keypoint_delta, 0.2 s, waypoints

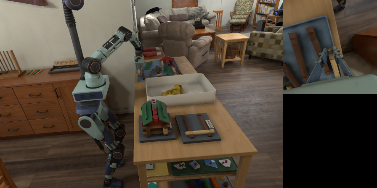R -89 731 1743, -7 100 0, -100 -7 -2, 23. Base. Camera 764, -4 49 87, 100 9 0

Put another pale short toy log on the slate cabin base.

R502485497478497500523501501 B500500500
